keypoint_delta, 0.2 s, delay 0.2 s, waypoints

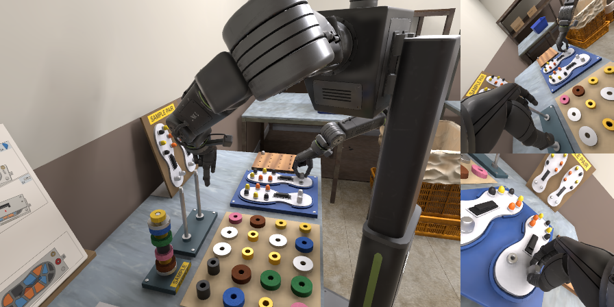R 270 530 984, 0 100 -1, -93 0 36, 12, tips 12 27 104, 20 51 105, 5 51 105, -8 35 48, -18 34 43. L -62 334 631, 0 100 0, -14 0 -99, 38, tips 13 -5 104, 12 -73 105, 5 -36 63, -9 -33 55, -18 -33 50. Base. Camera 572, -1 40 92, 100 3 0

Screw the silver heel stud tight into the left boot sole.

R502500498484500481516500526t500498500i500501500m500501500r500499500l501499500 L500500498499501497501500506t500501500i500499500m500500500r500500500l501500499 B500500500
